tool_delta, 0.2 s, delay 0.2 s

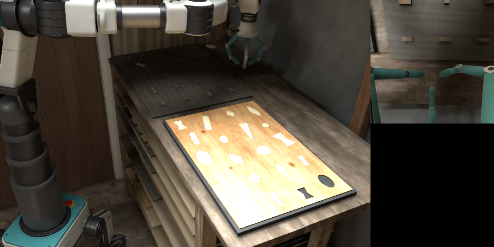R 236 672 1392, -1 100 -3, 12 3 99, 40, tips 0 -26 168, 23 13 167, -23 13 167. Base. Camera 716, 0 56 83, 100 0 0

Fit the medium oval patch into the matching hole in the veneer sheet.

R501500499500500500501i499499500m501499500 B512494524
